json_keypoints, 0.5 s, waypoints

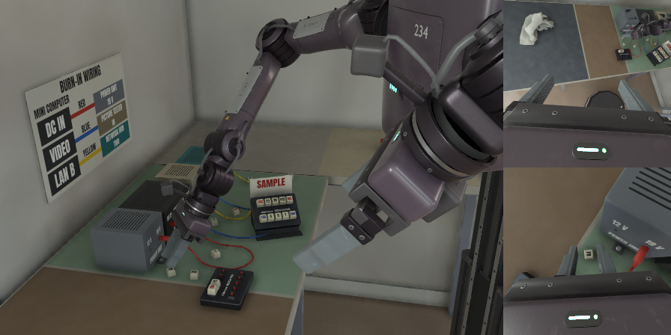R 535 -270 46, 56 13 -82, 22 -97 0, 32. L 362 328 450, 44 -52 -73, -63 -76 16, 110. Base. Camera 506 729 687, -15 -90 -40, -98 18 -3
{"right": {"points": [468.6, -285.9, 144.9, 529.6, -245.1, 46.5, 541.1, -295.4, 46.3]}, "left": {"points": [309.0, 389.7, 537.7, 321.5, 278.2, 460.0, 403.2, 377.2, 439.8]}, "base": [0.0, 0.0, 0.000]}

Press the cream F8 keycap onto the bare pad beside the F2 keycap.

{"right": {"points": [469.0, -286.9, 130.5, 529.9, -246.2, 32.1, 541.5, -296.4, 32.0]}, "left": {"points": [308.7, 390.0, 537.7, 321.2, 278.5, 459.9, 403.0, 377.6, 439.8]}, "base": [0.1, 0.1, 0.000]}
